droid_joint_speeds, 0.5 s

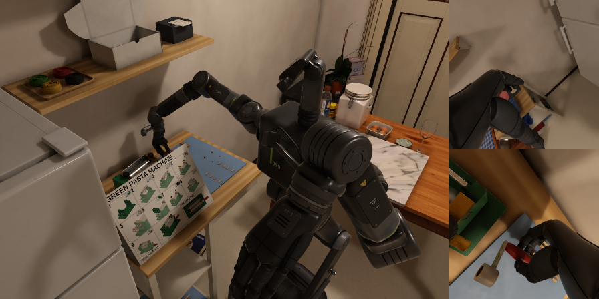R joints 56 97 -99 65 111 -57 30, 150 -699 63, -29 54 -79, 25 -76 -61, 16, tips 15 32 124, 24 63 125, 6 63 125, -10 43 56, -22 41 51. L joints 113 36 -48 63 63 -113 17, 514 322 622, 0 0 -100, -100 0 0, 96, tips 15 12 123, 21 -106 124, 4 -106 125, -13 -107 122, -28 -104 102. Torso joints 362. Base. Camera 746 514 1090, -50 -62 -61, -77 63 -2

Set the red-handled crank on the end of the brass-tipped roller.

[-0.03, -0.39, -0.02, -0.68, 0.34, -0.36, -0.39, 0.98, 0.000, 0.000, 0.000, 0.000, 0.000, 0.000, 0.000, 0.000, 0.000, 0.000, 0.000, 0.000, 0.000, 0.000, 0.000, 0.00, 0.00, 0.00, 0.00, 0.00, 0.00, 0.00, 0.00, 0.000, 0.000, 0.000, 0.000, 0.000, 0.000, 0.000, 0.000, 0.000, 0.000, 0.000, 0.000, 0.000, 0.000, 0.000, 0.000, 0.000, 0.000, 0.000]
